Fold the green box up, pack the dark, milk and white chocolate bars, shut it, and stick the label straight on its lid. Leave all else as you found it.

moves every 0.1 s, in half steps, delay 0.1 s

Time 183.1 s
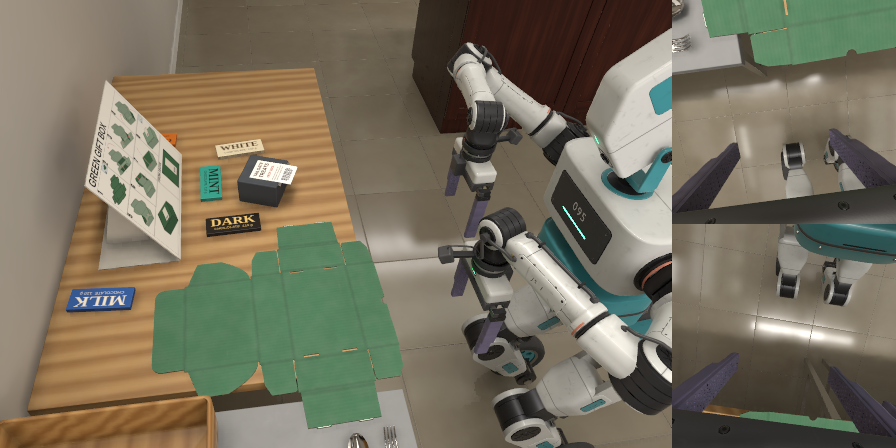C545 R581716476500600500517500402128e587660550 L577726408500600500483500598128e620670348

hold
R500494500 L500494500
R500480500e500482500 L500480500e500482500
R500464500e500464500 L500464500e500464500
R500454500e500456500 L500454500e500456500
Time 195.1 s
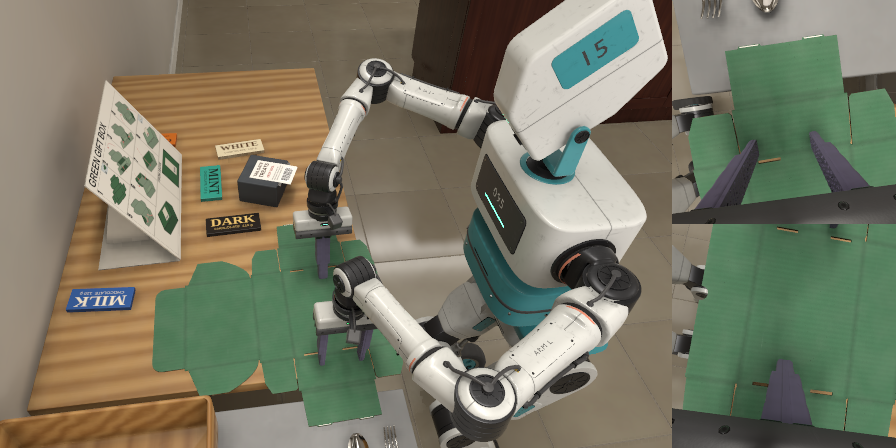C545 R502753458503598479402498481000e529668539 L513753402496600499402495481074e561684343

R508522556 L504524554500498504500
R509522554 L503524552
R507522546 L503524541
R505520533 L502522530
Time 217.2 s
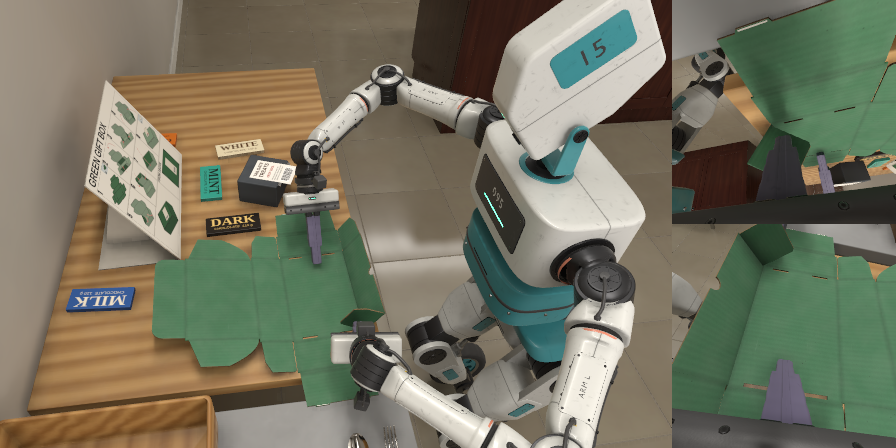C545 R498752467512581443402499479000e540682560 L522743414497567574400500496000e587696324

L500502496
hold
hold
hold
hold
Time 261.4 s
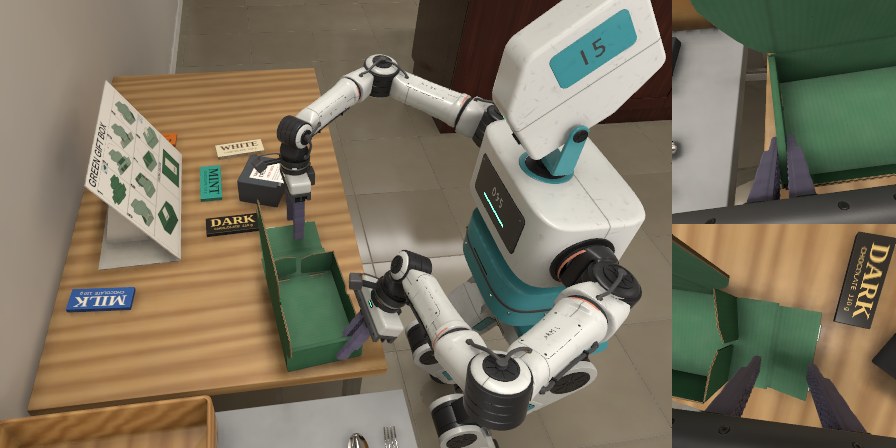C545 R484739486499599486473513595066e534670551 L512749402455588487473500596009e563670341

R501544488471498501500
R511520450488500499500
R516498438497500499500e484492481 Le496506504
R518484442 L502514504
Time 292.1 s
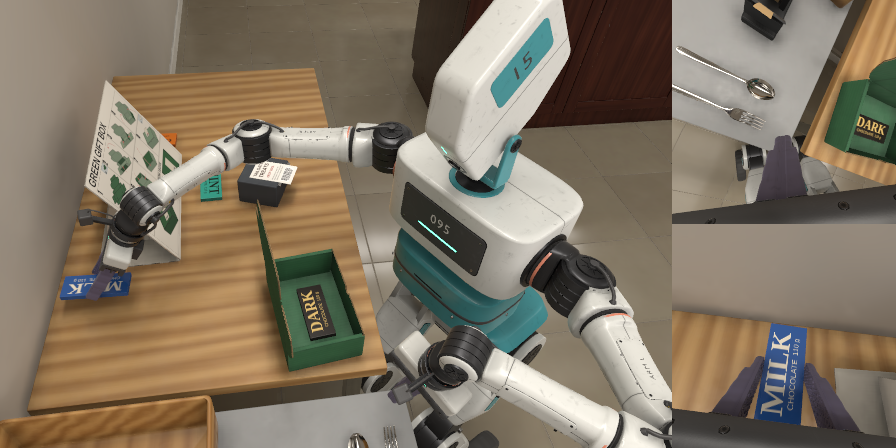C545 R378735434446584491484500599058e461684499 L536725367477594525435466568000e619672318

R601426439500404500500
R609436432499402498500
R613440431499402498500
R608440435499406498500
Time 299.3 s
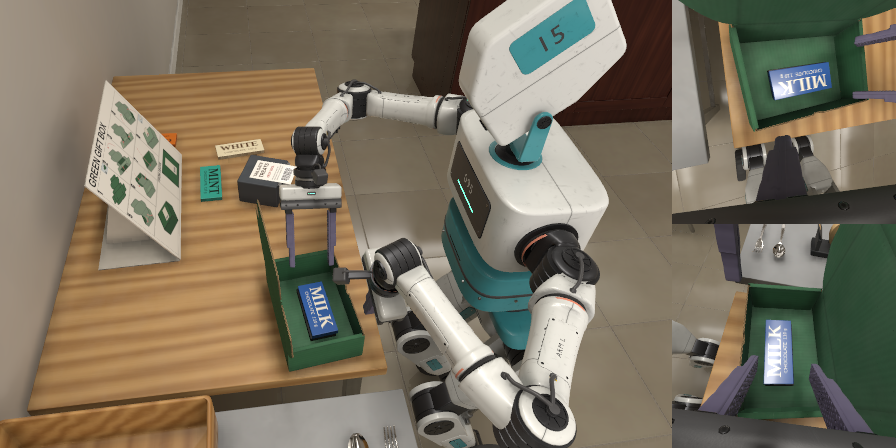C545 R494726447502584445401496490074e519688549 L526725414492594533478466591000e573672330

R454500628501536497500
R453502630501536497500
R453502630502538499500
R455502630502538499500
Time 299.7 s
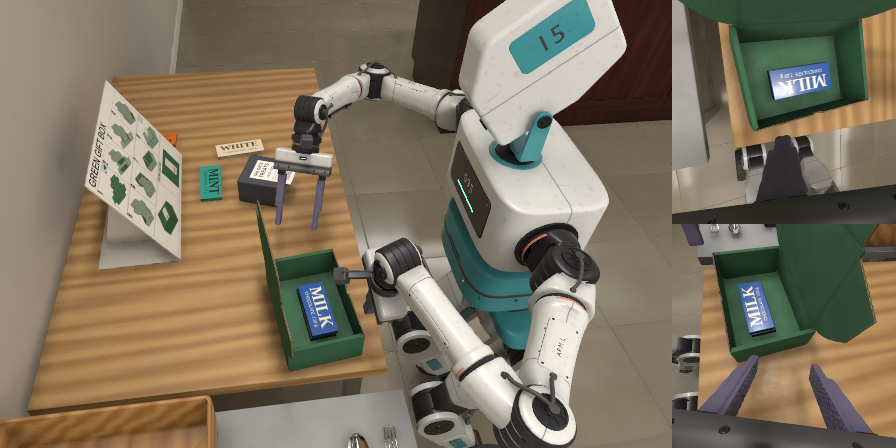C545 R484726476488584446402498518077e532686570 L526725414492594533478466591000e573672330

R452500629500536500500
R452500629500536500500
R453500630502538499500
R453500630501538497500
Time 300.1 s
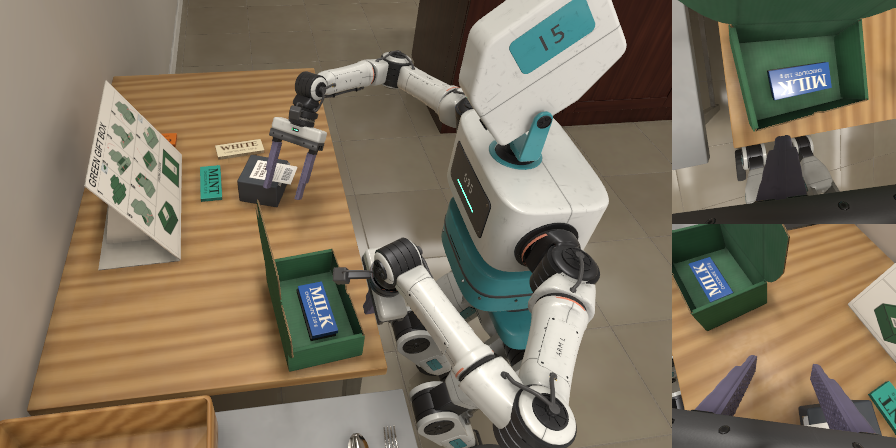C545 R474726505474584452411498545078e547684583 L526725414492594533478466591000e573672330

R452502629499538498500
R452502629500538500500
R454500628501538502500
R455500630500536500500
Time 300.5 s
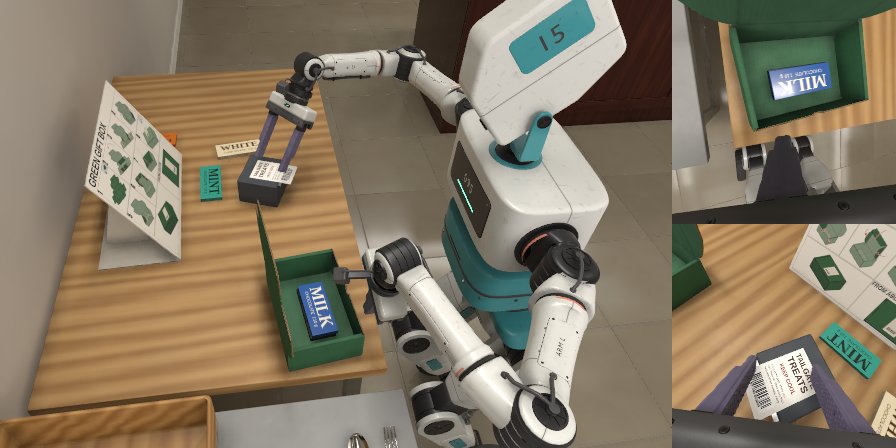C545 R465726530463584459425500566078e557683589 L526725414492594533478466591000e573672330

R453502630502538499500
R452506629502538499500e504494503
R455524625500538500500e497498499
R456538618500538500500e494504496
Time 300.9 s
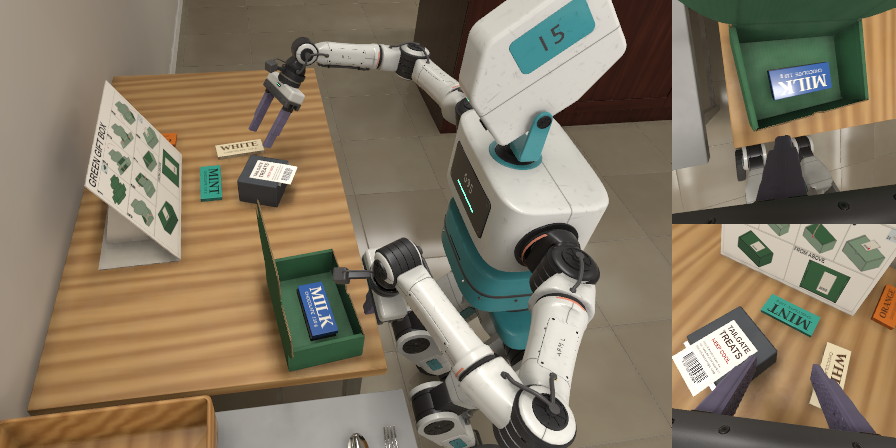C545 R453727562453584473450500587078e559681590 L526725414492594533478466591000e573672330

R465544596500532500500
R476538568503524501500
R486524534503512501500
hold
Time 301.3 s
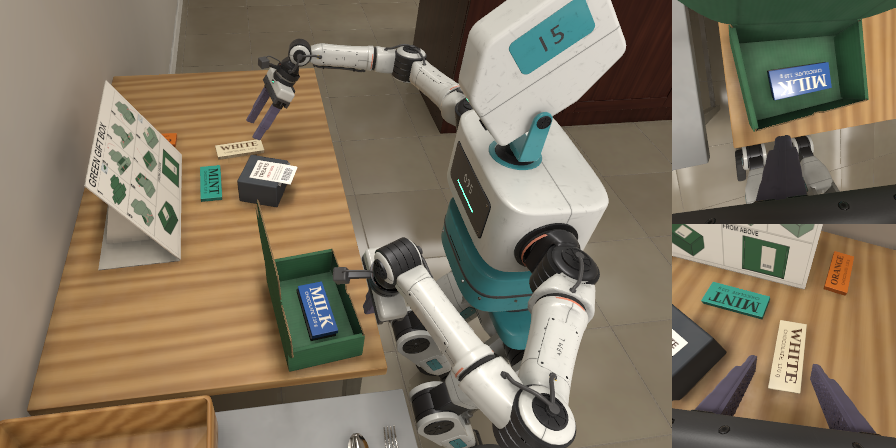C545 R447735580449584482468501595078e557683589 L526725414492594533478466591000e573672330

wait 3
R500500500
hold
hold
R499500498
hold
hold
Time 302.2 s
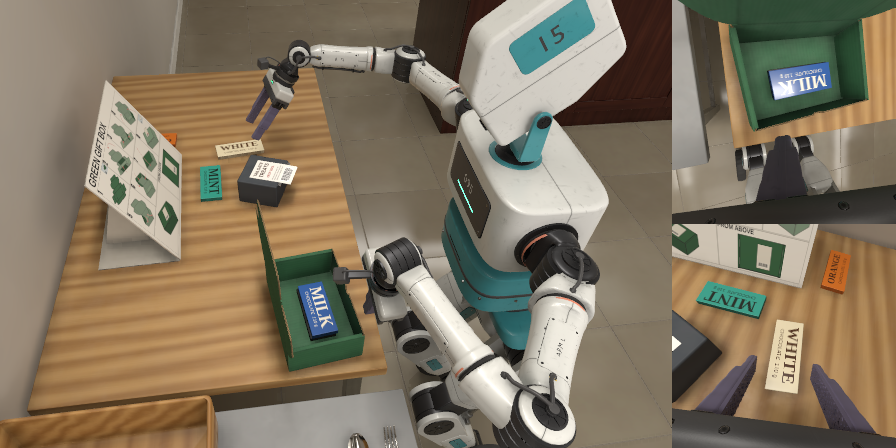C545 R447736581448584483470500595078e557683589 L526725414492594533478466591000e573672330

hold
R490514498500502500500
R478530495
R468544494
R464548495
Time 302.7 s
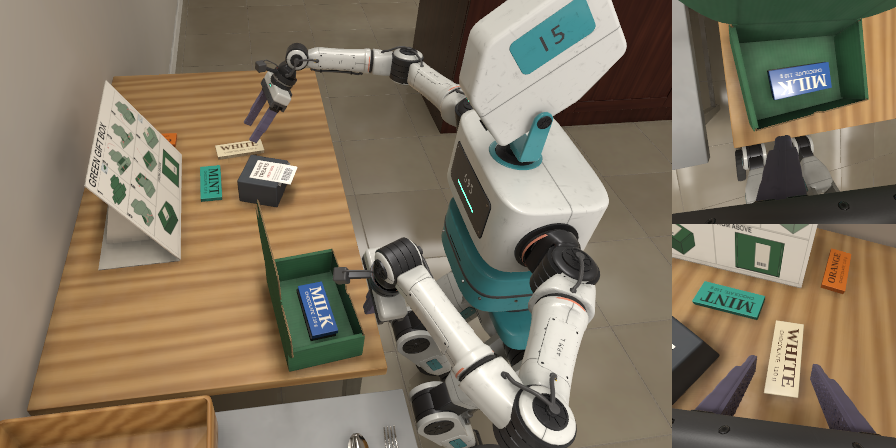C545 R444739581448584484470500596078e554684588 L526725414492594533478466591000e573672330

R468544494
R475538495
R482528495
R487520495500502500475
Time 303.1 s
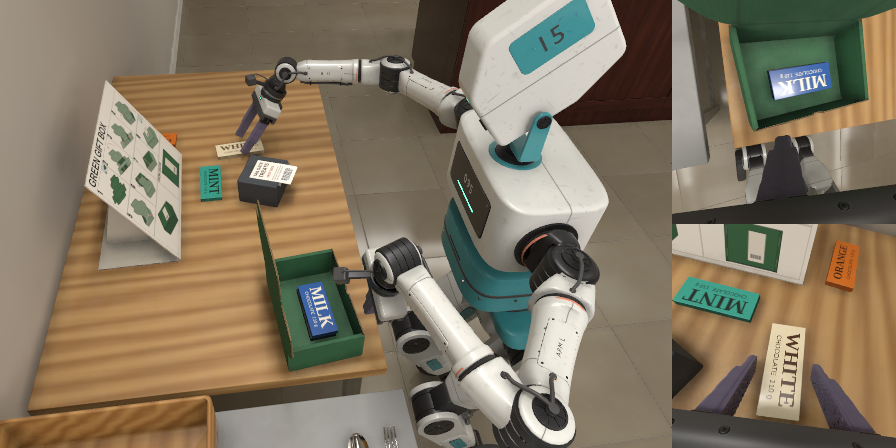C545 R437749579448584484470500595078e547688583 L526725414492594533478466591000e573672330

R492510497
R498504501
hold
hold
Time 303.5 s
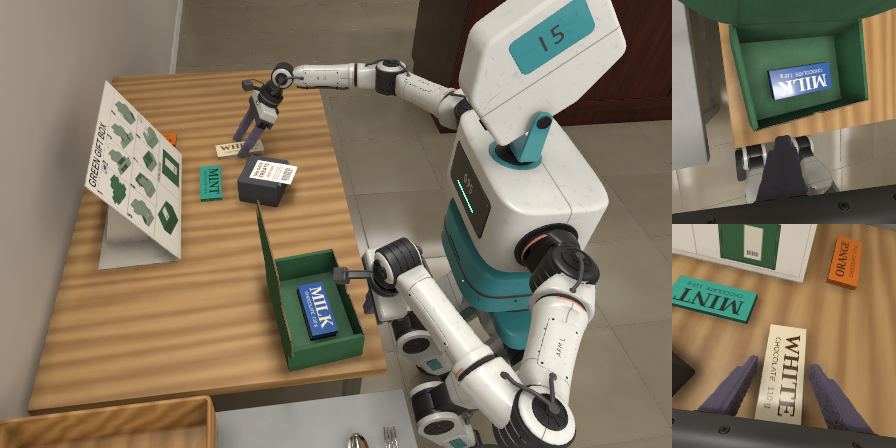C545 R435752579448584484471500596075e545689582 L526725414492594533478466591000e573672330

hold
hold
R500500500500500500494
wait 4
R500498500
R500476500
R501448497
R505416491501496502500
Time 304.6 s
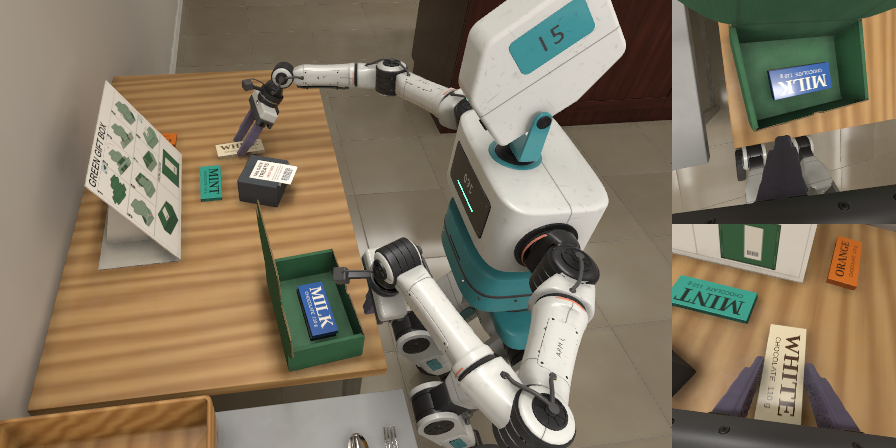C545 R435750579448584484471500596058e545689582 L526725414492594533478466592000e573672330

R511400477501490502500
R526408440500478500500
R541432406500468500500
R551464386500464500500
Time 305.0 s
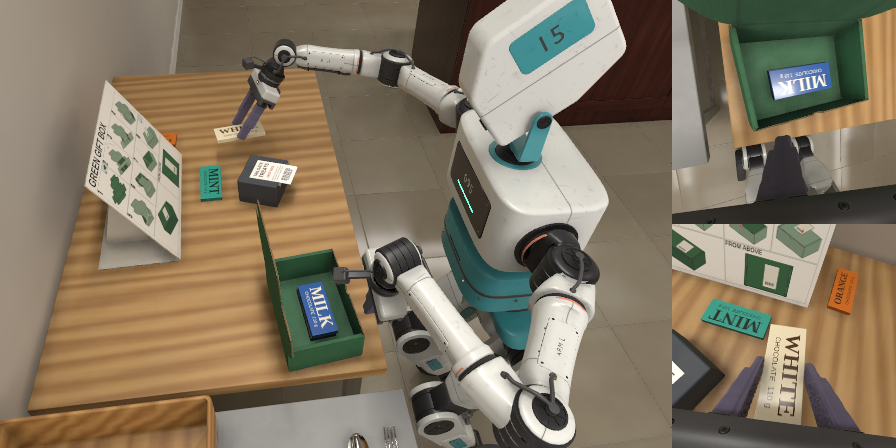C545 R438731572449584480463500593058e547683584 L526725414492594533478466591000e573672330

R554488375500462500500
R556500370499460498500
R556502370499460498500e500500500
R556502370498462501500e494500496
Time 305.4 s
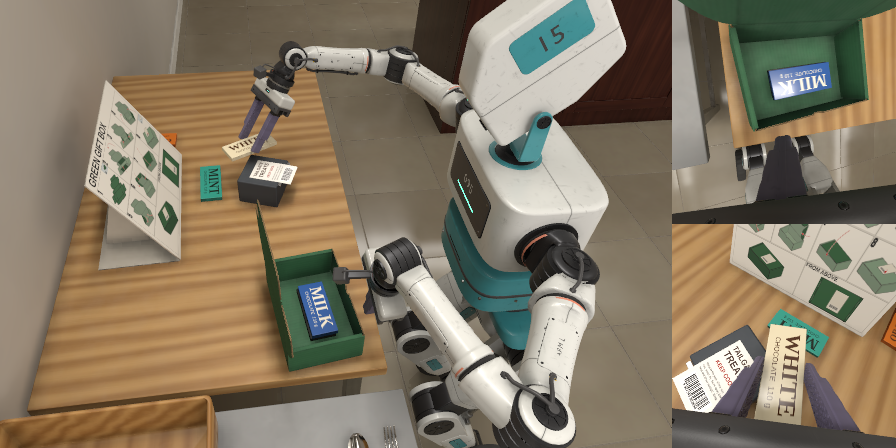C545 R450726546456584468439498579058e551683586 L526725414492594533478466591000e573672330

R557502371498462501500e488500493
R557502371499462498500
R557500371500462500500
R557500371500462500500
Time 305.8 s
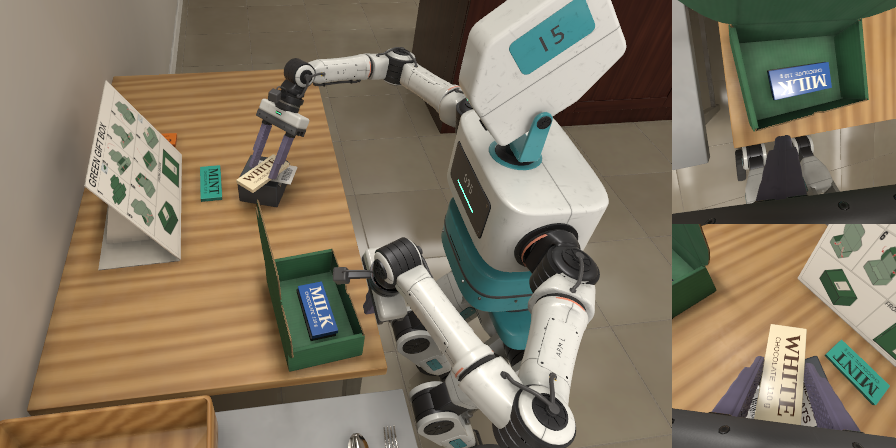C545 R462727517467584457419498558058e548683584 L526725414492594533478466592000e573672330

R557502371498462501500
R555502372498462501500
R556500374500462500500
R556498374500462500500e441500440
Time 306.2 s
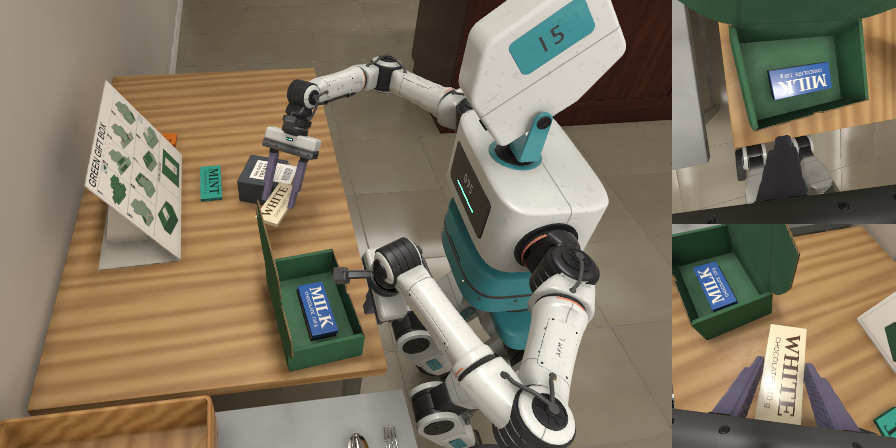C545 R475727489480584449405498532058e538685577 L526725414492594533478466592000e573672330

R555500372498462501500
R555500372498462501500
R556500374500462500500
R556500374500464500500
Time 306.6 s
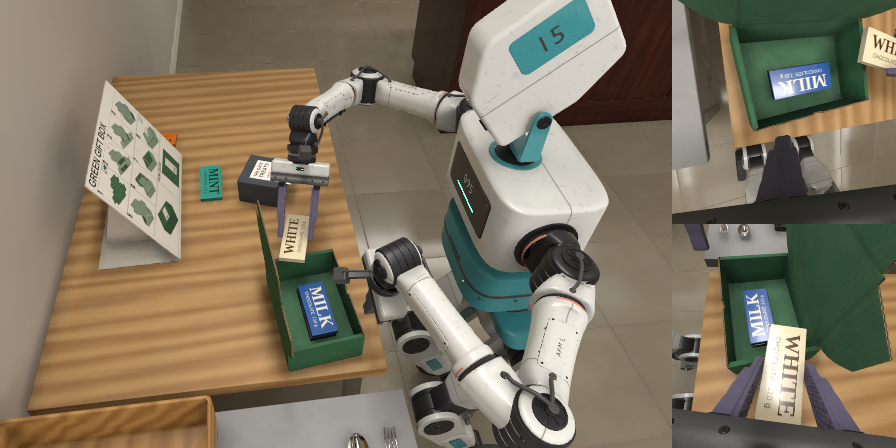C545 R487727461496584446400497503058e525686562 L526725414492594533478466592000e573672330

R553500378498464501500
R543498398498470501500
R532498426498478501500
R519500462
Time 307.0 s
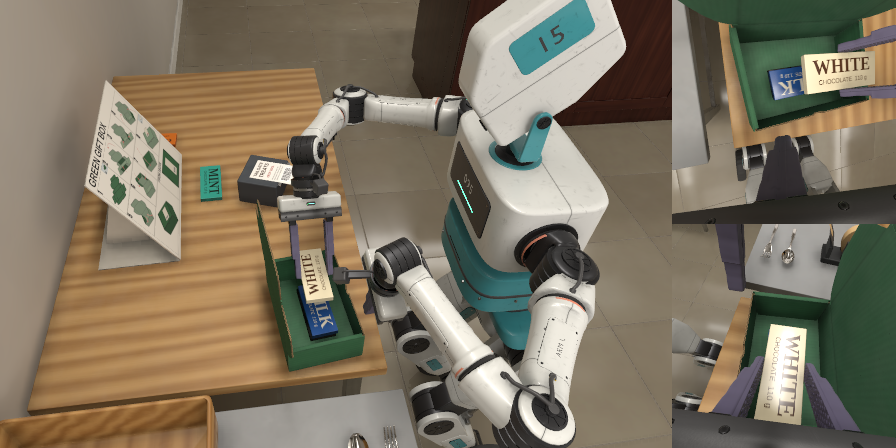C545 R498727435510584447403497477058e515687540 L526725414492594533478466592000e573672330

R505500488
hold
hold
R498516501
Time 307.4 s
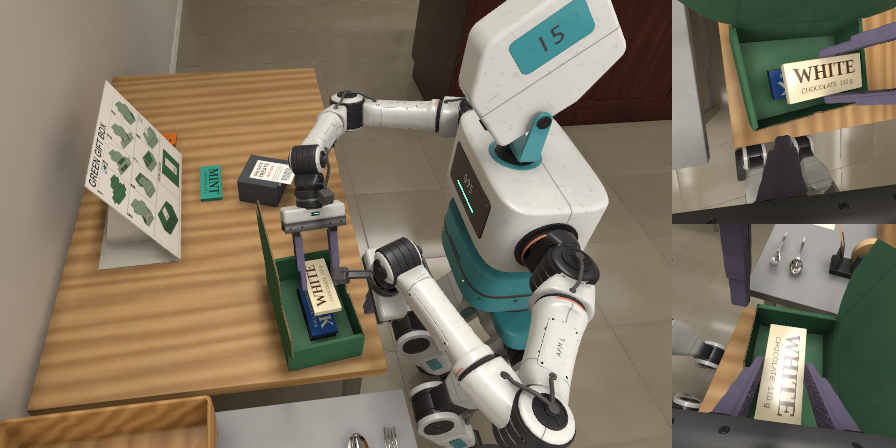C545 R501727430512584447404497473058e514687535 L526725414492594533478466592000e573672330

R496536500499500503500
R496550500
R496556500499500503500
R496550500
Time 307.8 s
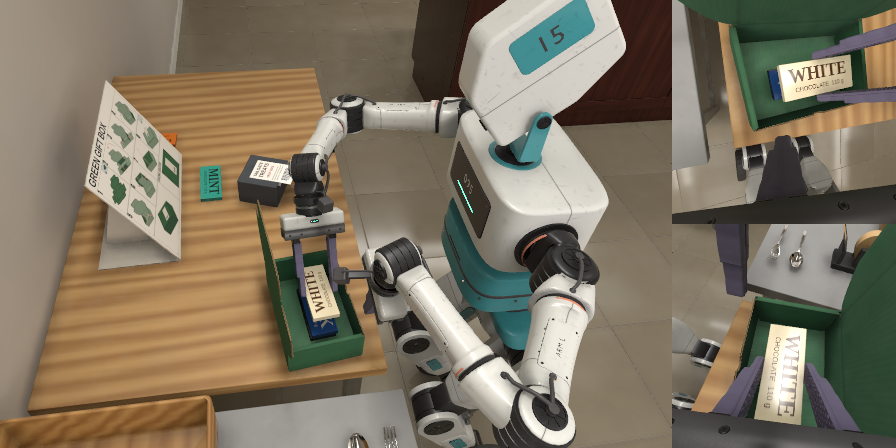C545 R500734429512584447404496472058e515690536 L526725414492594533478466591000e573672330

R498540501
R500528500
R500522500500500500516
R500512500
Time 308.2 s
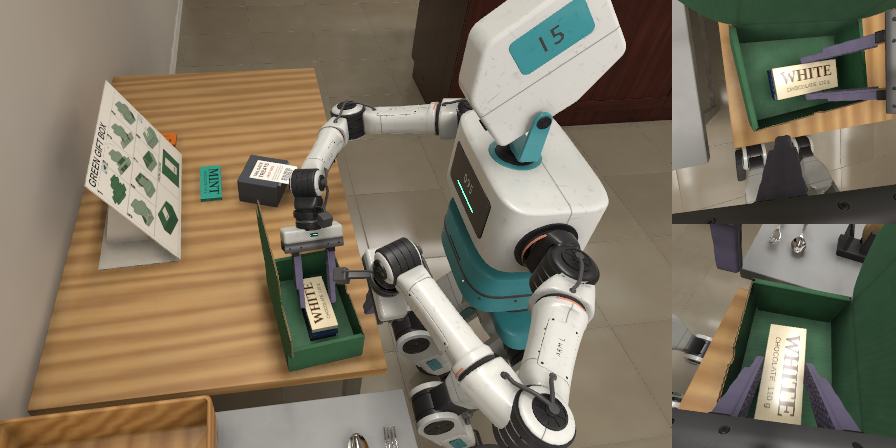C545 R500743429511584446404495473058e516695536 L526725414492594533478466591000e573672330

hold
hold
hold
hold
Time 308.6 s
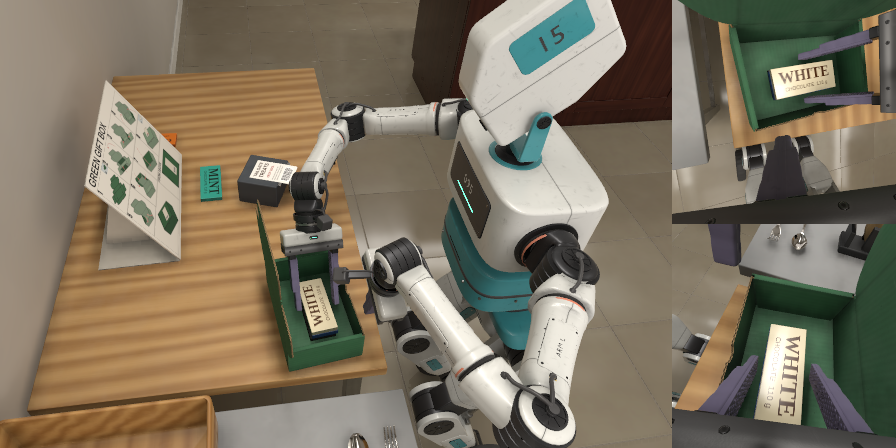C545 R500745429511584446404495472074e516696536 L526725414492594533478466591000e573672330

R500496500 L499498498500496500540
R502474499 L491486491499478498540
R504446503501500502496 L480470483496456497540
R502418513504500503500e491448500 L471454474494434496540
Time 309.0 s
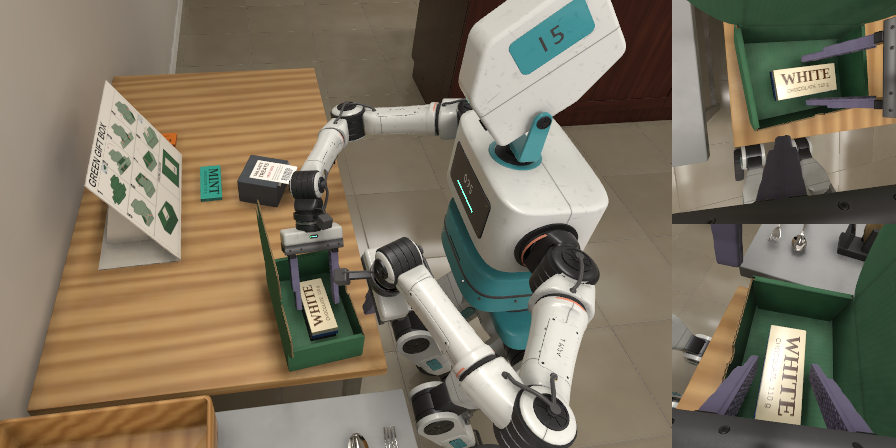C545 R500743429511584446404495472074e516695536 L526724413490594532471466590005e574671330

R495400525512502505500e491430500 L463444467494418496540
R481398552522504514500e493414499 L460440464496410496525
R469406573535504521500 L462440463495408494500
R462408586538504523500 L462440463496408493500
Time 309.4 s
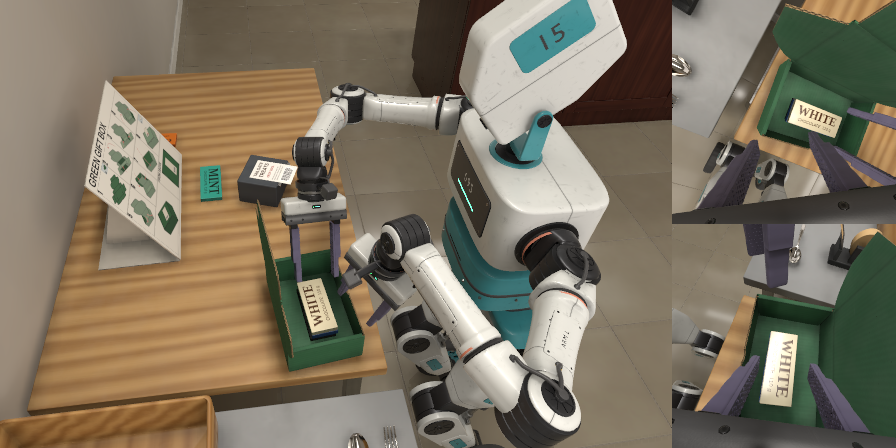C545 R498723436505589454404492473070e514680537 L518712406478596519425471560071e572663332

R462406586540506523500 L459440462496408493500
R457408584540506523500 L452442461499410494500e471454537
R450416574537506522500 L443448461499418494500e471454541
R431444541525504514500 L429468466498446496500
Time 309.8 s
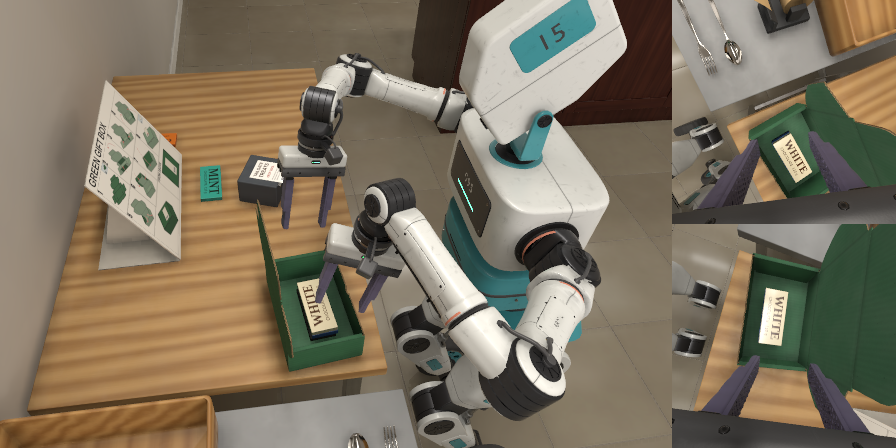C545 R491704452489597478405484474070e516661535 L510700399477597502403477506071e566653338

R418476505512502507500 L421488472497476499500
R423498489 L428502476500492500500
R443504484 L446504482
R470504488 L473502491499502503500
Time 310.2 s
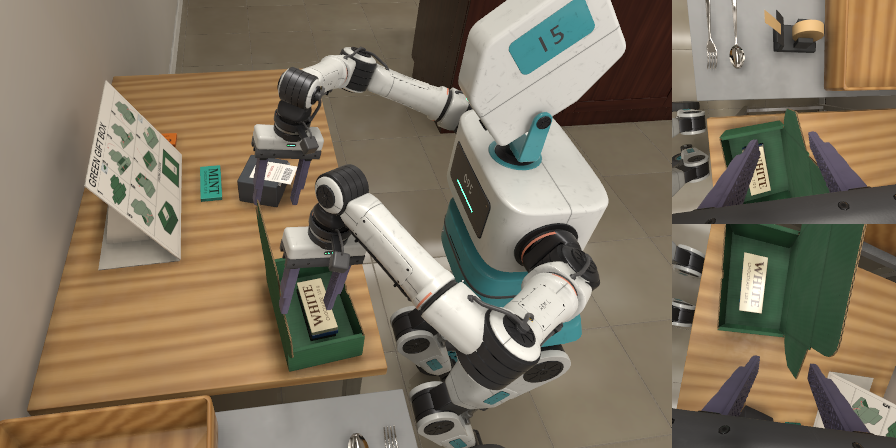C545 R474694459481598494406480473070e516654527 L493694391481598494406480472071e558650346

hold
hold
hold
R497514499 L496514500
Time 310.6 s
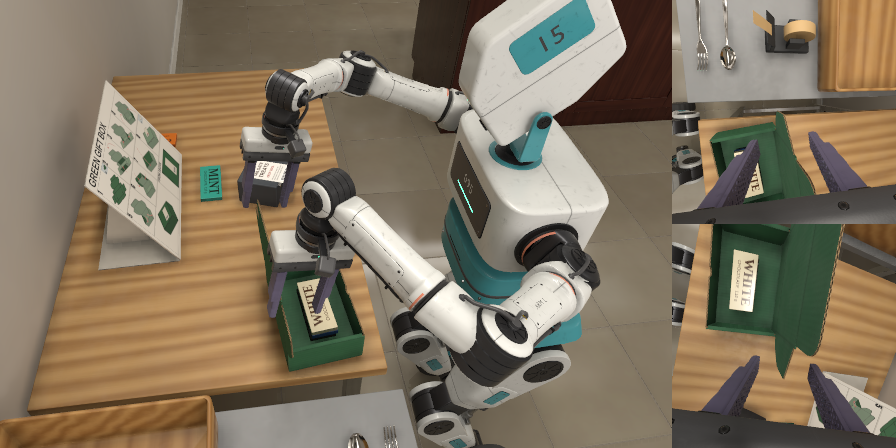C545 R470695457480598494406479473070e516654524 L490695390480598494406479473071e557650347

R493528499 L493528499
R489542496 L492542497
R491548495 L490550498
R492544497 L492544497
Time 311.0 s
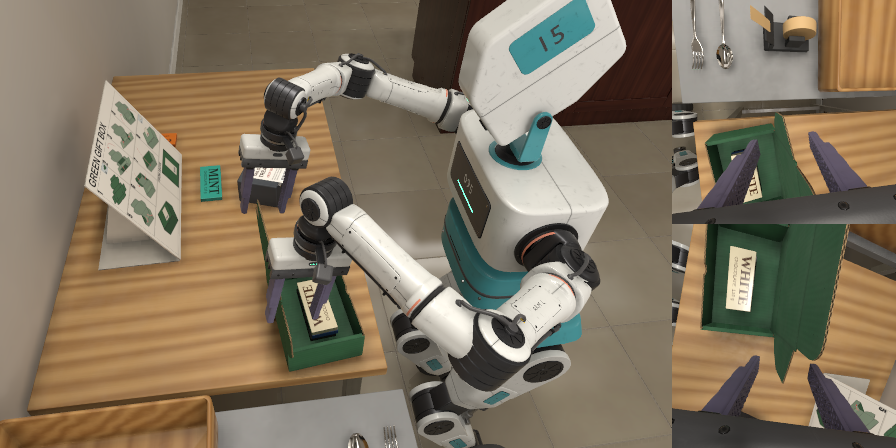C545 R469700457480598494406479473070e515657524 L488700390480598494406479473071e557653346

R493532499500500500460 L495532498500500500460
R503518501500500500460 L503518501500500500460
R513506503500500500460 L511506504500500500460
R515500504500500500460 L515500504
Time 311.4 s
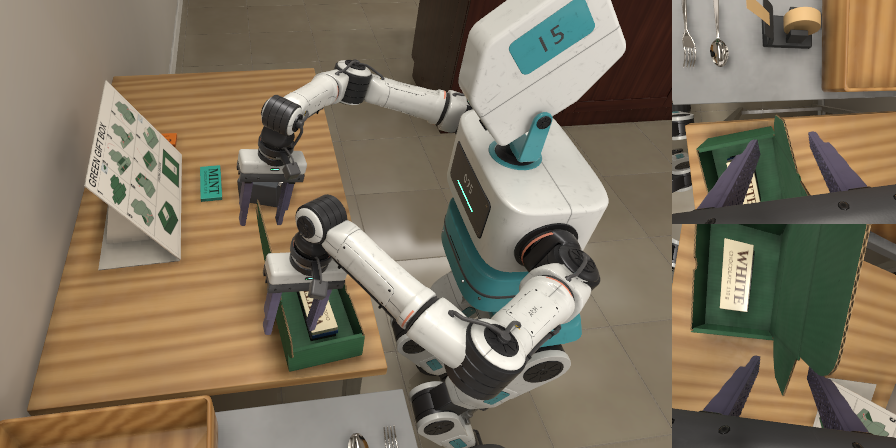C545 R468707457480598494406479473058e514661525 L488708390480598494406479473071e556656345

R516500505500500500464 L515500504
R516502505 L515502504
R513502505 L516500505
R513500505 L514500506
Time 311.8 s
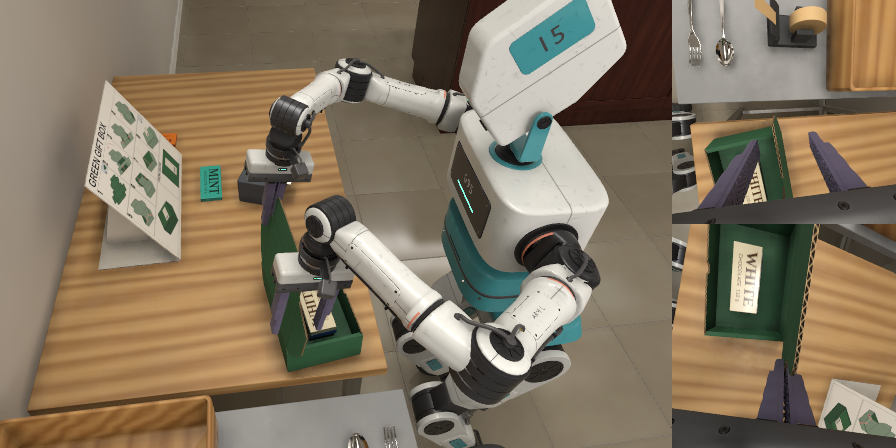C545 R471708458480598494406479473002e514661528 L491708390480598494406479473071e558656344

R515500504498502501500 L513502505500496500460
R515502504494520501500 L513502505504480503469
R513504505489542501500 L511504508510460506500e509492496
R517504507484562499500 L510504515513440509500
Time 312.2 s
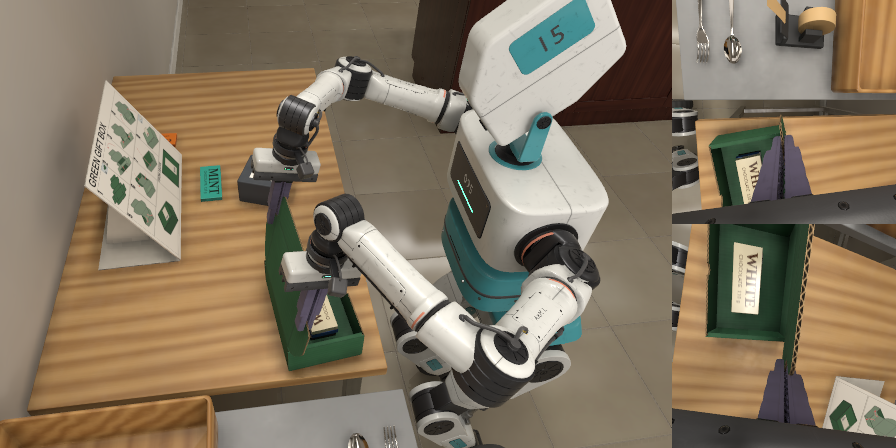C545 R474708459479598494405478480002e515661530 L494708392479598494408478467003e559656343

R518504509479576499500 L509504522516426510500
R518506509478586500500e504500522 L507506528521420510500
R517506507477590498500e505496520 L503506534521418510500
R514506506473592500500 L502506539521416512500
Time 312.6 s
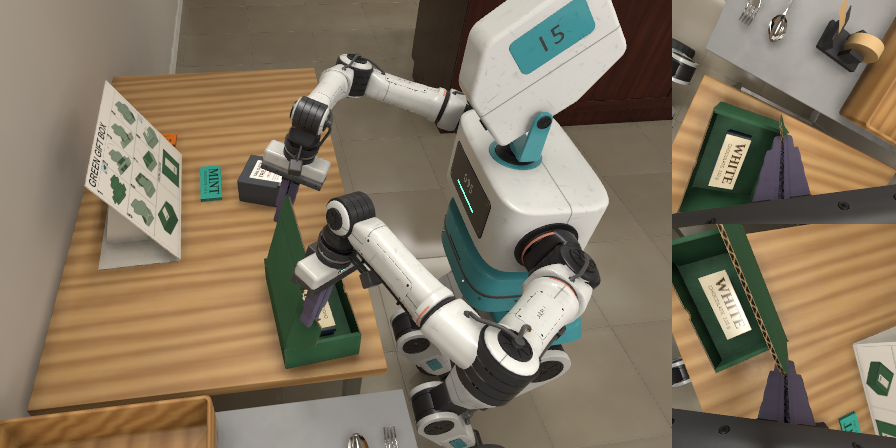C545 R478709461476597494409479535002e515662535 L496709396476597493439480423002e560655343

R514508506472592503500 L497506544523416515500
R510508506471588505500 L493508544524422517500
R507510505472580507500 L487508542522430518500
R503512510472566512500 L486510540520446522500e487492518
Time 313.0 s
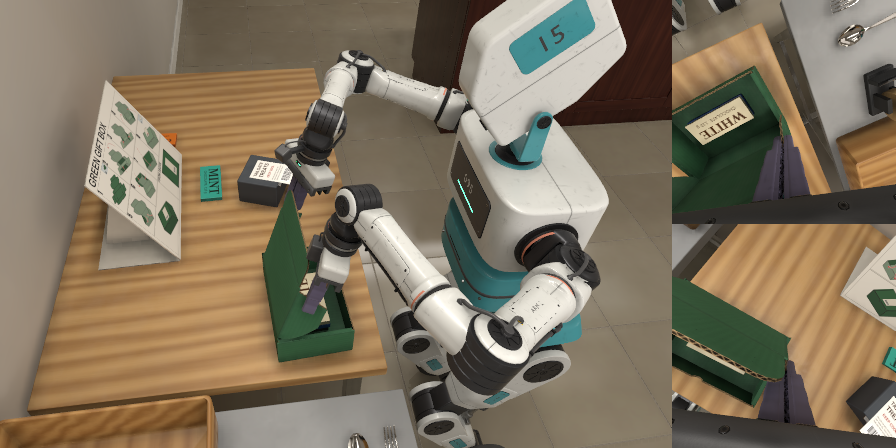C545 R481711462470595493452491588002e516662539 L495711404470595493498491400002e556654346

R499514512476552519500 L486512536515460526500
R496518515481532525500 L485518528506478530500
R494524519487516533500 L484524521499494534500
R491532518490508538500 L482530518494502538500
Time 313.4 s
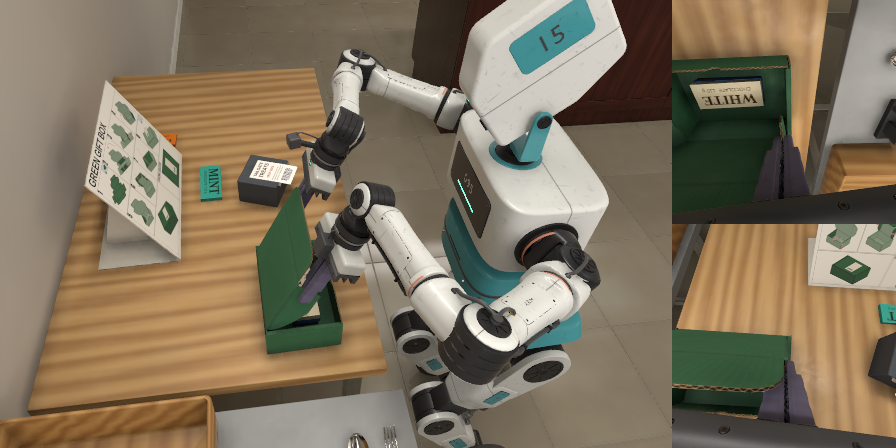C545 R482713464457590491488504599002e518665545 L493713411457590491528504404002e554653349

R487536515492506542500 L482532513492502542500
R484540512493504544500 L478536511493502544500
R482542509493504544500 L475538508493504544500
R479544506493504544500e494548492 L472540503493502544500e468546525
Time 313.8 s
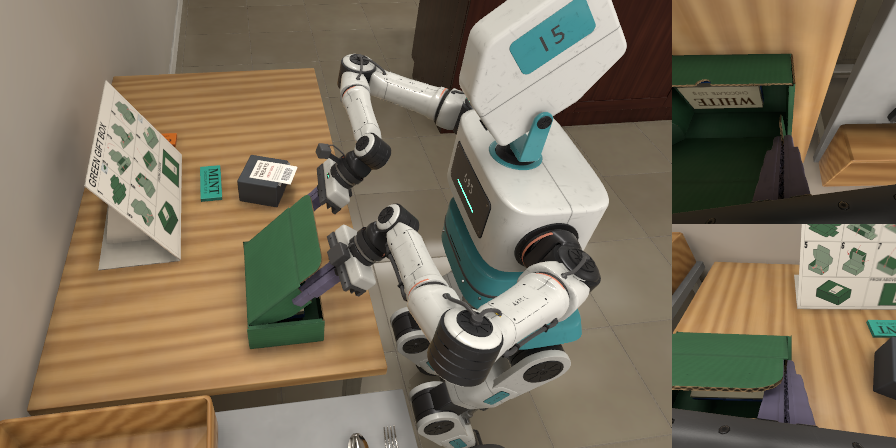C545 R479721468428569488492509599002e519672551 L488721415428569488524509403002e550658351

R478542500494502541500e489528478 L471540501494502541500e468548529
R488534493495500529500e484468454 L479528502495502531500e473526527
R489520496496500515524e486414440 L487514502498500519524e478498533
R492508502500500504500e494428461 L492504502499500507500e488488521
